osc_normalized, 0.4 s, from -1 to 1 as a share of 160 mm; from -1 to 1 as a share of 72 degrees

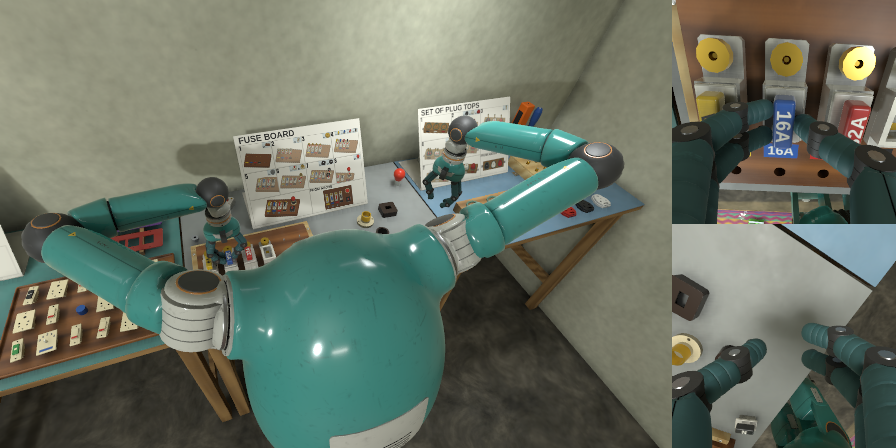R 301 -449 171, 0 -1 -100, -85 -53 0, 27, tips 0 -22 145, 12 21 147, -12 21 147. L 348 183 79, 0 0 -100, 0 -100 0, 14, tips 0 15 145, 12 -16 146, -12 -16 146. Base. Camera -305 159 856, 63 -29 -72, -35 -93 6

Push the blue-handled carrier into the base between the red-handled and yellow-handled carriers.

[0.000, 0.000, 0.000, 0.000, 0.000, 0.000, 0.58, 0.000, 0.000, 0.000, 0.000, 0.000, 0.000, 0.000, 0.000, 0.000, -0.023, -0.141, 0.258, 0.000, -0.001, 0.102, 0.54, 0.000, 0.056, -0.001, 0.000, -0.039, 0.001, 0.000, -0.039, 0.001, 0.000, 0.000, 0.000]
